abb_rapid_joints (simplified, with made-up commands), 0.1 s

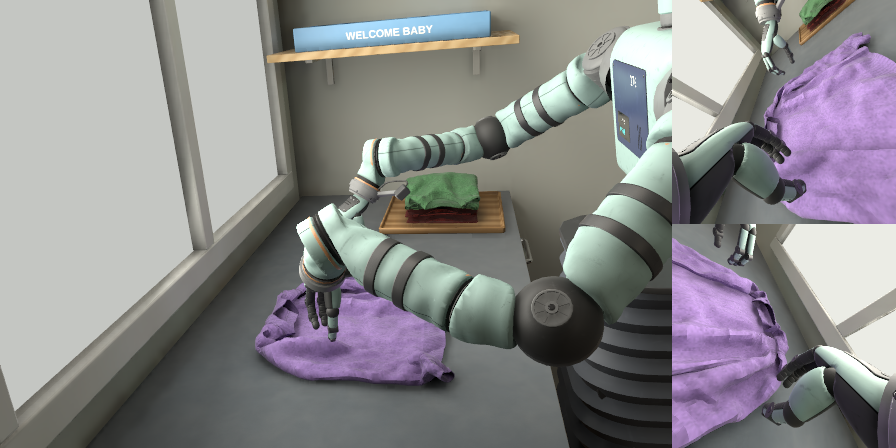R joints 51 39 -45 89 68 -69 33, 572 -121 849, 1 0 -100, 83 56 0, 32, tips 13 17 104, 17 62 105, 4 62 105. L joints 41 36 -23 86 88 -84 -6, 551 172 849, 0 0 -100, -53 85 0, 34, tips 13 -16 104, 18 -63 105, 3 -63 105. Torso joints 250. Base. Camera 339 958 1290, 21 -92 -32, -98 -20 -9
T_ROB_R: MoveAbsJ [51.3,39.5,-44.6,88.9,68.1,-69.1,33.4], v10, fine, tool0;
T_ROB_R: g_MoveTo 31.8;
T_ROB_R: Set_thumb [12.8,17.2,104.5];
T_ROB_R: Set_index [17.5,61.6,105.3];
T_ROB_R: Set_middle [3.7,61.6,105.2];
T_ROB_L: MoveAbsJ [41.5,35.7,-23.4,85.7,88.3,-84.2,-5.6], v10, fine, tool0;
T_ROB_L: g_MoveTo 33.6;
T_ROB_L: Set_thumb [12.8,-16.4,104.2];
T_ROB_L: Set_index [17.7,-62.7,105.1];
T_ROB_L: Set_middle [3.0,-62.6,105.4];
Set_torso [250.1];
Set_base [0.0,0.0,0.0];

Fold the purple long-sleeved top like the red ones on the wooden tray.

T_ROB_R: MoveAbsJ [51.3,39.1,-44.8,88.7,68.1,-69.1,33.2], v30, fine, tool0;
T_ROB_R: Set_thumb [13.0,17.1,104.5];
T_ROB_R: Set_index [17.4,61.7,105.3];
T_ROB_R: Set_middle [3.8,61.7,105.1];
T_ROB_L: MoveAbsJ [41.6,35.4,-23.7,85.4,89.0,-84.5,-6.9], v50, fine, tool0;
T_ROB_L: g_MoveTo 33.8;
T_ROB_L: Set_thumb [13.0,-16.9,104.2];
T_ROB_L: Set_index [17.7,-62.8,105.1];
Set_base [0.1,0.0,0.0];
